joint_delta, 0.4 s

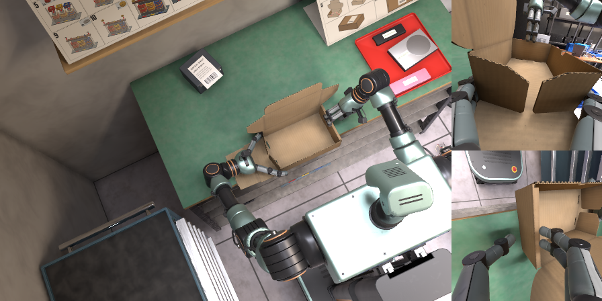R joints 5 2 102 31 -104 -79, 446 -136 895, 2 47 -88, 4 88 47, 38, tips 0 -27 146, 12 28 147, -12 28 146. L joints 14 10 51 87 -92 -20, 451 99 849, 0 -98 -19, -100 -1 8, 126, tips 0 92 135, 12 -80 143, -12 -82 142. Torso joints 801. Base. Camera -18 260 2571, 30 0 -95, -41 -90 -13

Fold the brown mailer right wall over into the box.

R498500491495508494497t500500500i500497499m500497501 L495515520503491504500t500503498i500497498m500497498 B500500500
